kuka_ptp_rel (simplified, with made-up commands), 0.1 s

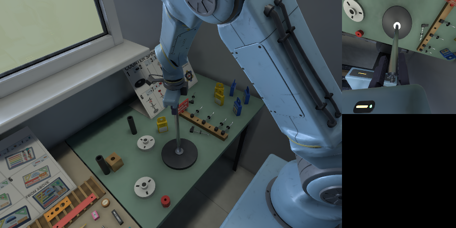R joints -28 33 -40 117 19 48 105, 502 -17 278, 0 0 -100, 51 -86 0, 26. Torso joints 574. Base. Camera 126 354 738, 54 -49 -69, -73 -68 -8

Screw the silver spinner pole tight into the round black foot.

PTP_REL {A1 2.21, A2 -0.77, A3 3.36, A4 -0.24, A5 -2.60, A6 -0.85, A7 -8.97}
